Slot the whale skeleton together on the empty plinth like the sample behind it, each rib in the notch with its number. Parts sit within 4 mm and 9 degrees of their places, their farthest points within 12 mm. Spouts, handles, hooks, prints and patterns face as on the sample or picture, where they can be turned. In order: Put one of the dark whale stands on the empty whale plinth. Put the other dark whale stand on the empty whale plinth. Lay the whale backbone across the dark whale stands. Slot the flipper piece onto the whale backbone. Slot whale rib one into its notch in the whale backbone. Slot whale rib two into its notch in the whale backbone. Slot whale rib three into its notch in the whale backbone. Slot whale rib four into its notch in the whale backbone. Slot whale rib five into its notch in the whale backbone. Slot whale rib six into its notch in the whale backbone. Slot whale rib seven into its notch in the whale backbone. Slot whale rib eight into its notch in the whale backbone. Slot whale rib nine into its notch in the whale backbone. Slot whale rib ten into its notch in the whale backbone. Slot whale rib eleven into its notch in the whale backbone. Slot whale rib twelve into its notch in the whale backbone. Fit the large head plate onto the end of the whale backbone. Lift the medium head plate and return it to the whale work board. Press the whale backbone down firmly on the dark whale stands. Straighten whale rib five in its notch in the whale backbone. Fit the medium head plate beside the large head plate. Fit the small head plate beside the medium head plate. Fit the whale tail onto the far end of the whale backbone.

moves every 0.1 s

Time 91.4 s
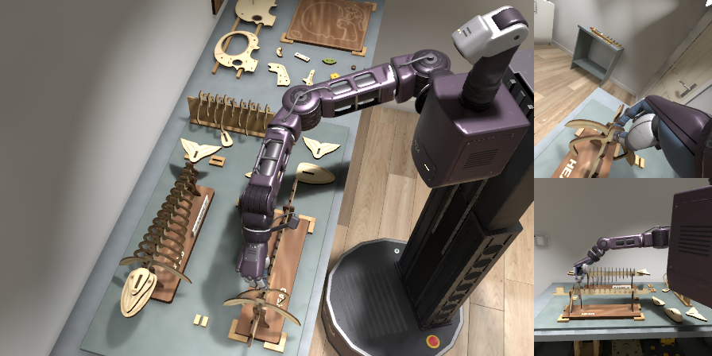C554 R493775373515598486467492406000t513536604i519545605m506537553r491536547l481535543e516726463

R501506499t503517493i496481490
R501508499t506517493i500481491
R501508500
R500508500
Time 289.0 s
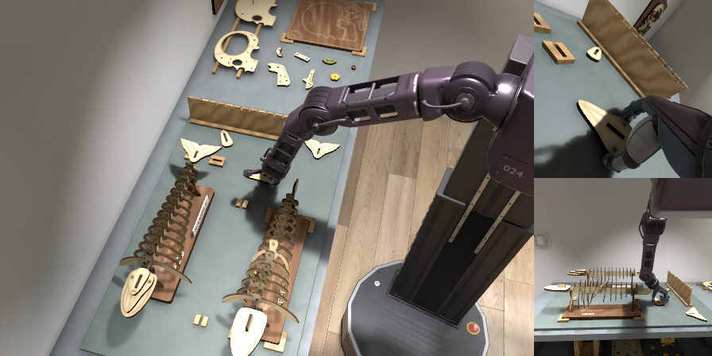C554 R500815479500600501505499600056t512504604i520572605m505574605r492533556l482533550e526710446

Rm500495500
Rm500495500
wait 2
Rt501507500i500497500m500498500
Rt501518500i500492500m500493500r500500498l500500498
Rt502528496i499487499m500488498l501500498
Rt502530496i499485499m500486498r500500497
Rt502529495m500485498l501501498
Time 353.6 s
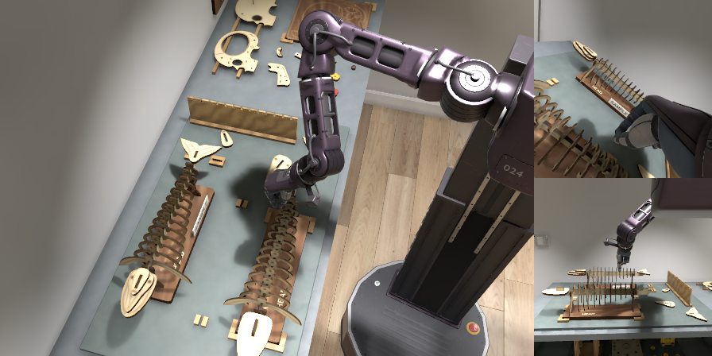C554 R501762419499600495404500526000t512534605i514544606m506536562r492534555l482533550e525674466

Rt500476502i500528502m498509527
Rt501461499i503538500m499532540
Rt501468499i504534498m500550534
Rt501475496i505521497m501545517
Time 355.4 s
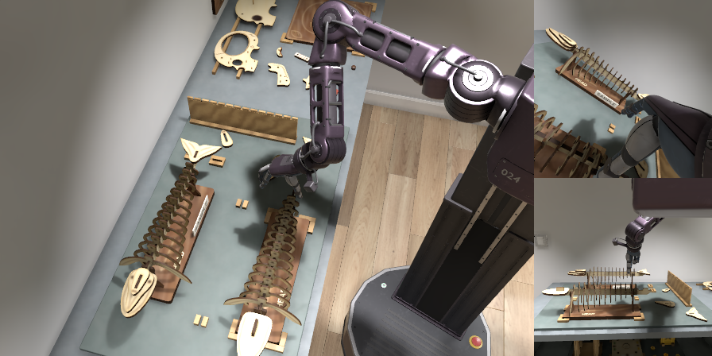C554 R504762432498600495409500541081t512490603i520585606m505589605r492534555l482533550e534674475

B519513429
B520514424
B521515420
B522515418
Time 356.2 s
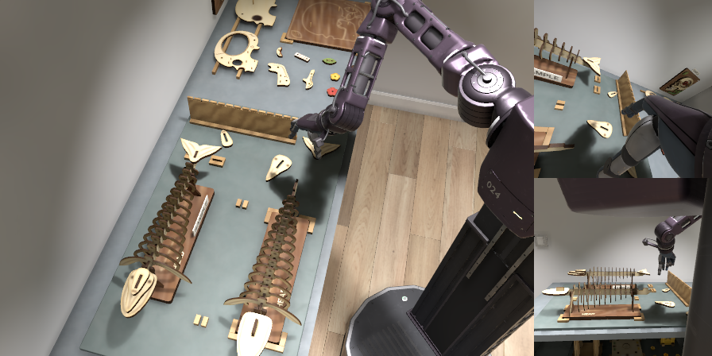C554 R522762467496600496436500577081t512490603i520585606m505589605r492534555l482533550e568674492

B518513434
B516512441
B513510449
B511508457
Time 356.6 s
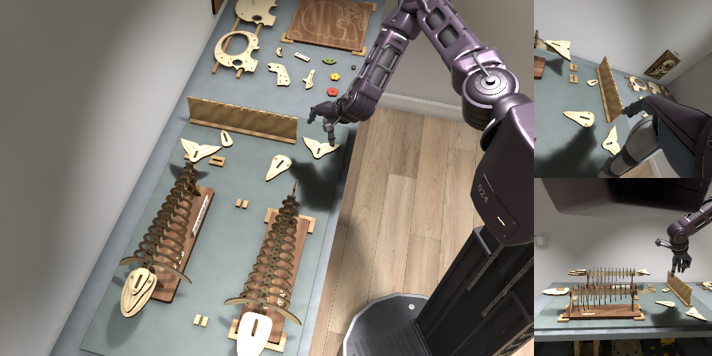C554 R533762477495600497451500587081t512490603i520585606m505589605r492534555l482533550e583674494

B508506468
B506504479
B503502491
hold
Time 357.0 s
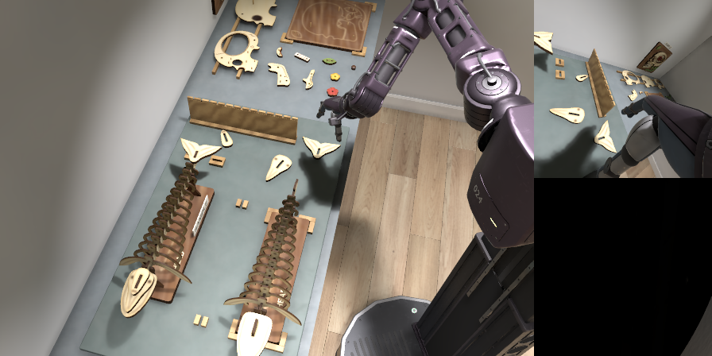C554 R537762481495600497457500590081t512490603i520585606m505589605r492534555l482533550e589674494

hold
hold
hold
hold
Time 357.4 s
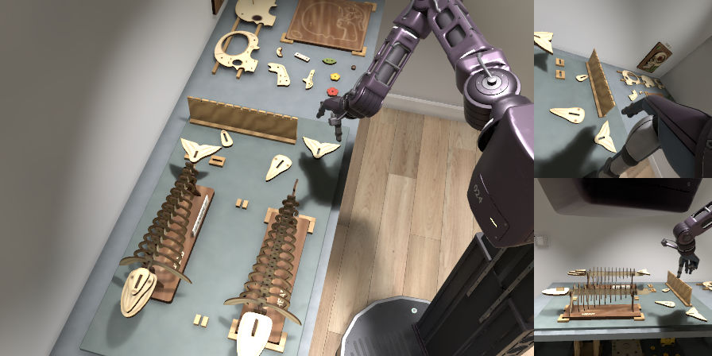C554 R537762481495600497457500590081t512490603i520585606m505589605r492534555l482533550e588674494

hold
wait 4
R496500500500498500500t500506501i500497500m500495500
R491501502500496500500i500497500
R483502504501492499500i500498499m500495500
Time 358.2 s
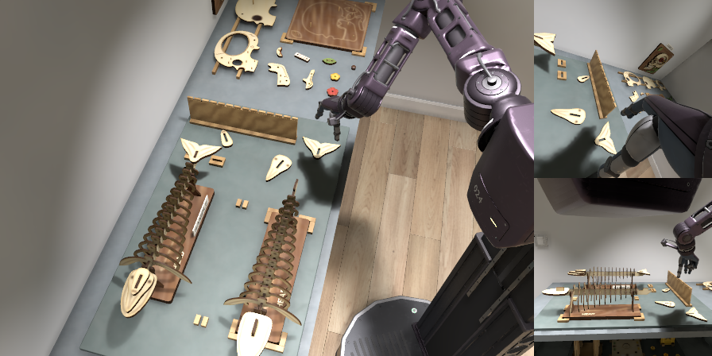C554 R536762482495600497455500589077t513494604i520581607m505586605r492534555l482533550e588674494

R476502506501488499500t500505501i500504499m500499500
R469503508501485499500t500511502i500501500m500496501r500500499l501500499
R465504509502483499500t500502500i500502499m500498500r500500501l501500501
R464504510502483499500t500497499i500501499
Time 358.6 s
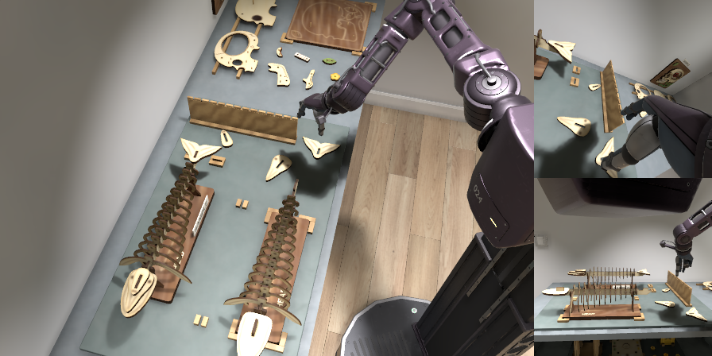C554 R524764485498600498438500578068t513502606i520583606m505582606r492534554l482533549e584675493

R464506510501483499500t500494499l500500501
R466514509501483499500i500500499
R470524508501485499500
R480535505501490500500
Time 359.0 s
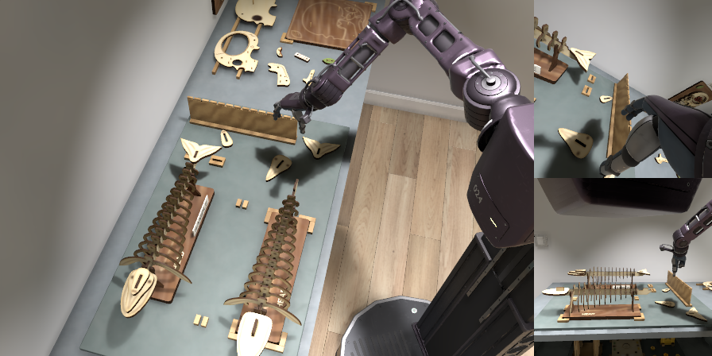C554 R510770490500600499421501561074t512496604i520583605m505582605r492534556l482533550e575679490

R490543502501495500500
R497548500
R500547499
R501543499e479530481
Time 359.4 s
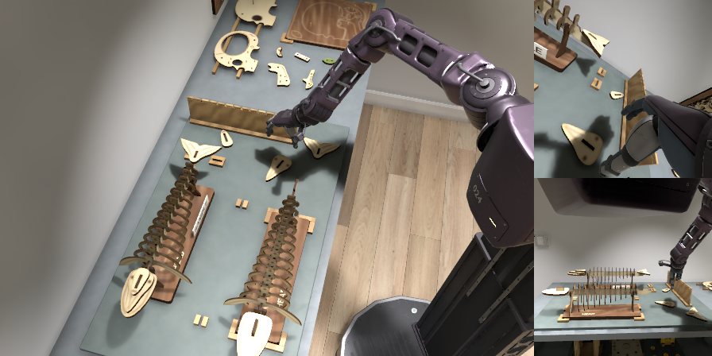C554 R507789491501600500418501557074t512496605i520583605m505582605r492534556l482533550e563690484

R501537499
R500526499
R501516499
R501507499
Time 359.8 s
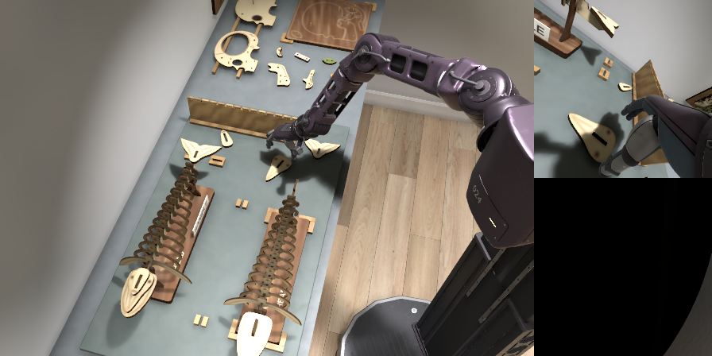C554 R507802491500600500418500558074t512496605i520583605m505582605r492534556l482533550e559699478

hold
hold
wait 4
R501498500
hold
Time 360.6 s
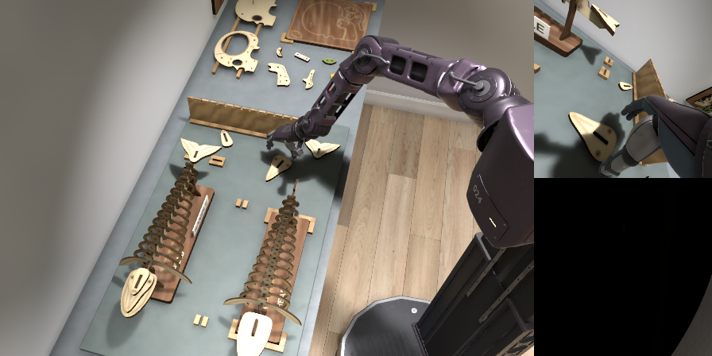C554 R507802491500600500418500558074t512496605i520583605m505582605r492534556l482533550e559699478

hold
hold
R500503498
R500508498
R500515498
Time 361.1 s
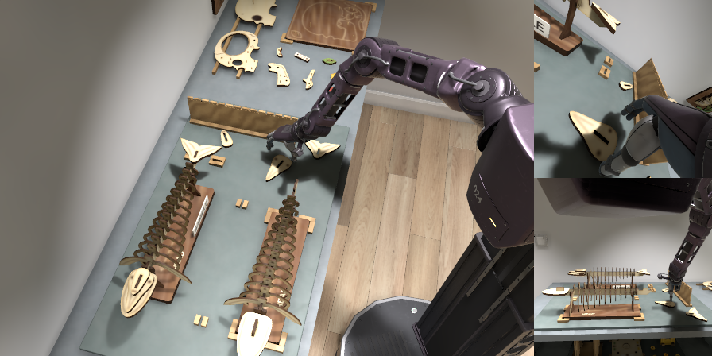C554 R507804491500600500418500558074t512496605i520583605m505582605r492534556l482533550e558701477

R500521498
R500521498
R500518498
R501513499
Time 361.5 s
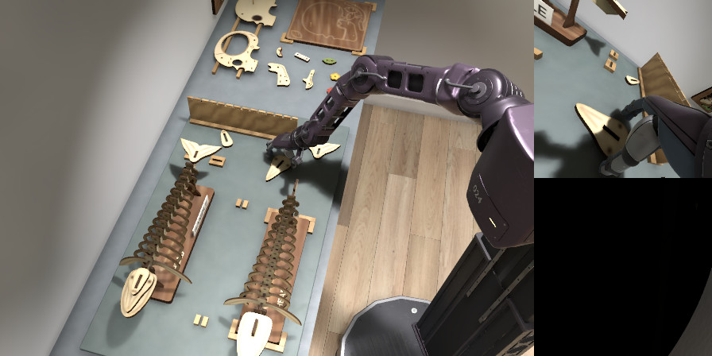C554 R507812490500600500418501558074t512496605i520583605m505582605r492534556l482533550e558709472

R501510499
hold
hold
hold
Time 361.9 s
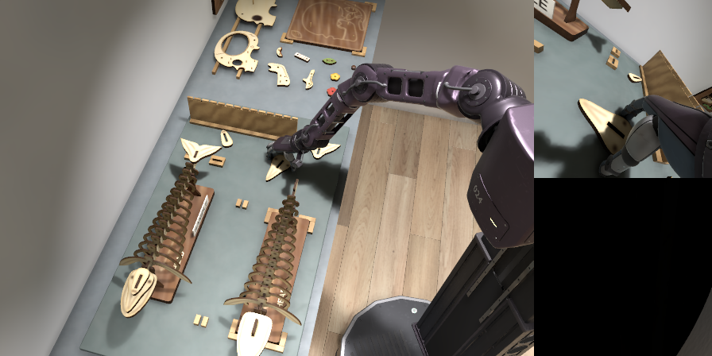C554 R507815490500600500418500558074t512496605i520583605m505582605r492534556l482533550e558712470

Rt500505500i500493500m500495500
Rm500494500
R500501499i500493501
Rt500504500i500493501m500494501
Rt500505500i500494500m500494501
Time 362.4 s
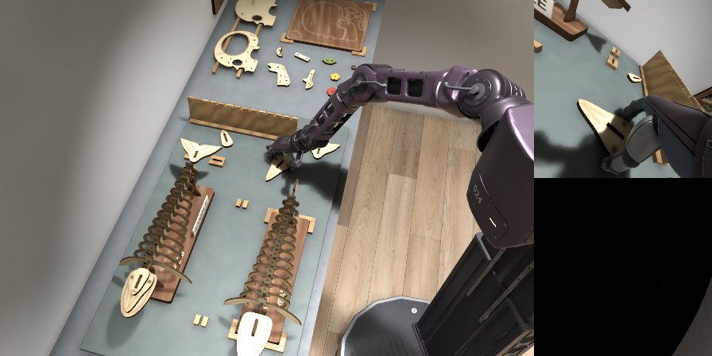C554 R507815491500600500418500558064t512501605i520576605m505579605r492534556l482533550e558713469

Rt500505500i500496500m500494501
Rt500504500i500496500m500495500
Rt500499500i501500500
Rt500499500
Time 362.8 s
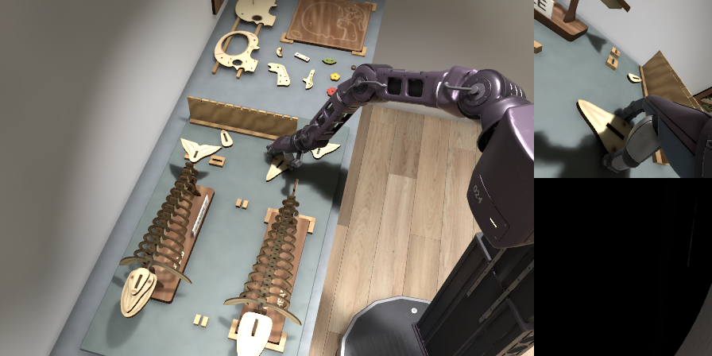C554 R507815491500600500418499558059t512504604i520572605m505578605r492534556l482533550e558713469

Rm500495500
Rm500495500
Rt500504500i499498500m500498500
Rt501512500i499494500m500494500r500500498l500500498
Rt501520499i499490500m500491500
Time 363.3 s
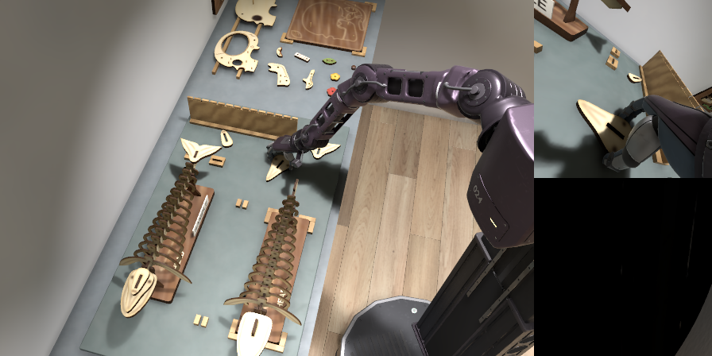C554 R507815491500600500418500558057t512505605i520572605m506576605r492534555l482533549e558713469

Rt501521498i499489499m500489499r500500497l501500498
Rt501521498i499487499l501500498
Ri499486499m499491499r500500498
Rr500500498l500500498
Rr500500498l500500498
hold
Rr499500498l500500498
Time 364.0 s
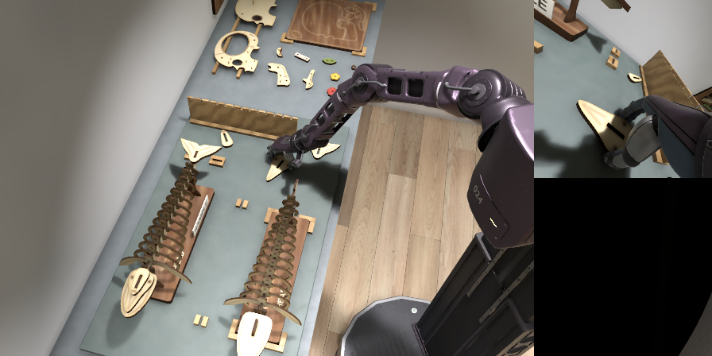C554 R507815490500600500418500558053t512507605i520571605m505573605r492533551l483533546e558713469

R501496499
R501490499r500500498l500501498
R500478499e498477514
R500468499e499468518
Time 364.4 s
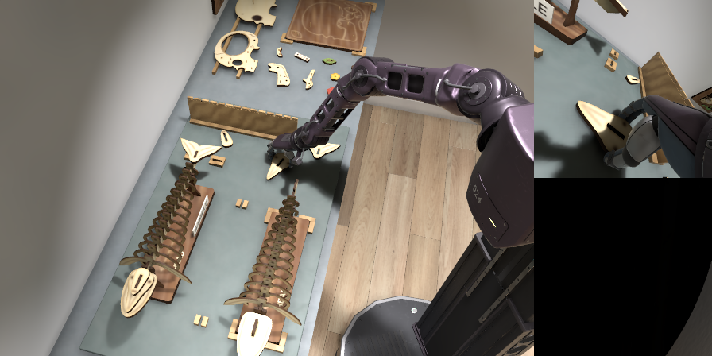C554 R507811490500600500418500558053t512507605i520571605m505573605r492533549l482533544e558708473

R501459499t502521497m500493499r500501499l500501499e505462523
R501454499e508459523
R501453499e513462522
R501452499e518466520
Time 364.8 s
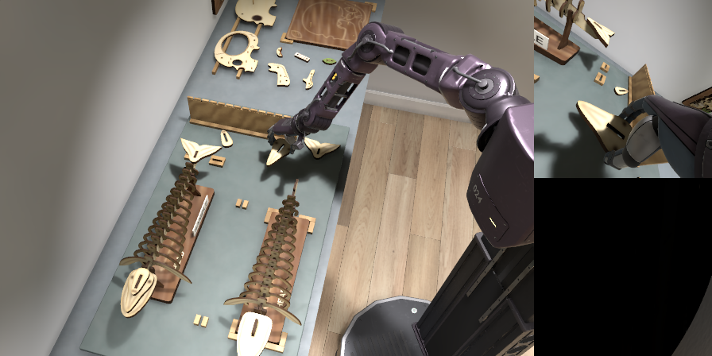C554 R507793490500600500418500558053t512507605i520571605m505573605r492534548l482534543e561691482

R501452499r499501499l500501500
R500453499
R500458499
R500464499
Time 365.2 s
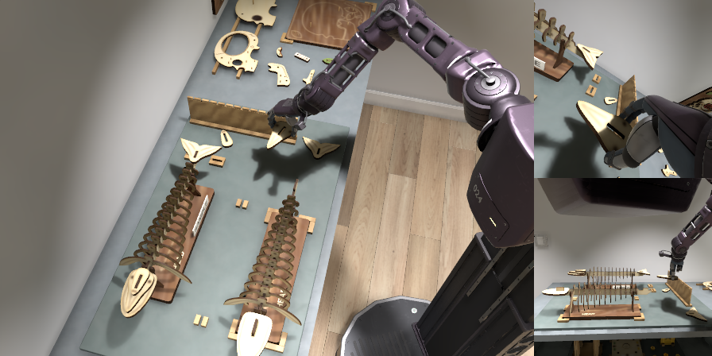C554 R507774490500600500418500558053t512507604i520571605m505573605r491535547l482535543e571680489

R500474499
R500484499
R500492499
hold
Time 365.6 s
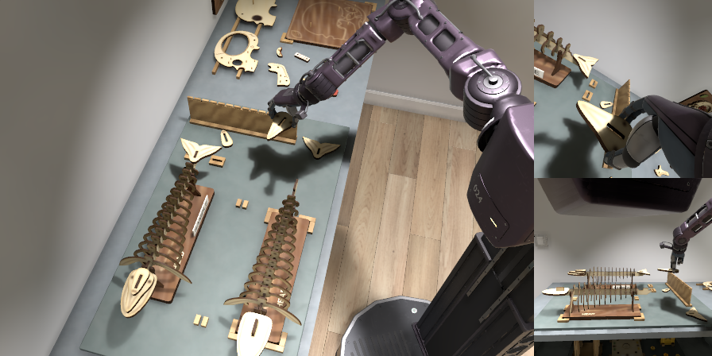C554 R507766490500600500418500558053t512507604i520571605m505573605r491535547l482535543e576678491

hold
hold
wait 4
R499500492
R498500484500499500500
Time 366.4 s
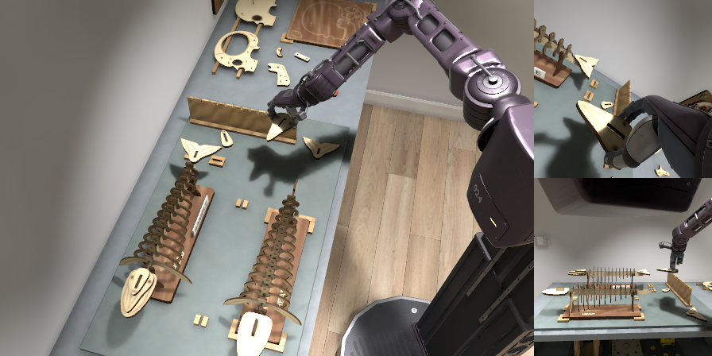C554 R507766489500600500418500557053t512507604i520571605m505573605r491535547l482535543e575678491

R497499472500498500500
R495498462500497500500
R494498453500497500500
R493499448500496500500
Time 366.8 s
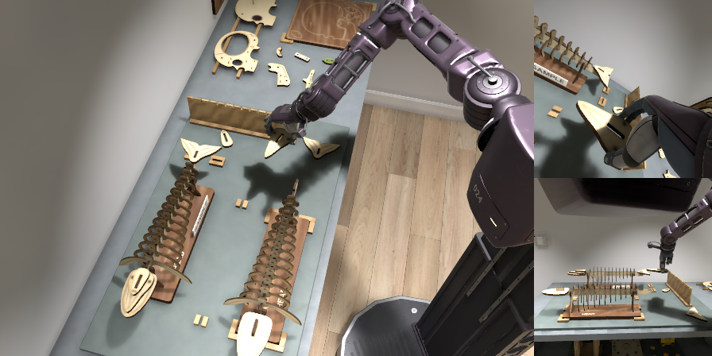C554 R505766472500600500416500554053t512507604i520571605m505573605r491535547l482535543e571679489

R493499447500496500500
R493498447500496500500e471506485
R494498446500496500500
R493498446500496500500
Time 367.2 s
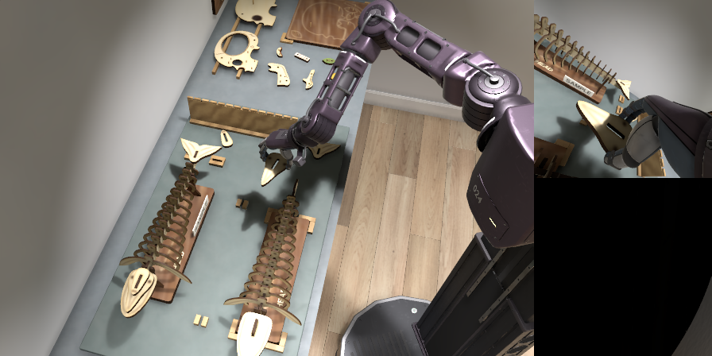C554 R501765450500600500413500549053t512507604i520571605m505573605r491535547l482535543e559682483

R494499447500496500500
R493498447500496500500
R493498446500496500500
R494498446499496500500e469507468
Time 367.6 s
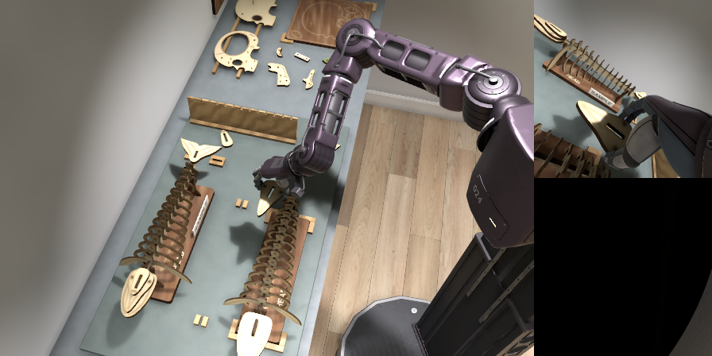C554 R498765428500600500410500544053t512507604i520571605m505573605r491535547l482535543e546686473

R494499447499497500500
R493498447500496500500
R494498447500496500500e471500459
R494498447500496500500e469489453
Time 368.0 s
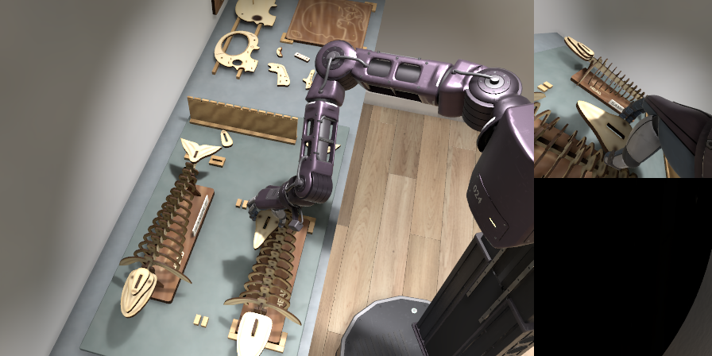C554 R495764406500600500408500539053t512507604i520571605m505573605r491535547l482535543e534688457

R494497447500496500500e471485448
R494497447500496500500e477489448
R494498447500496500500e482491448
R494498447500496500500e487496449
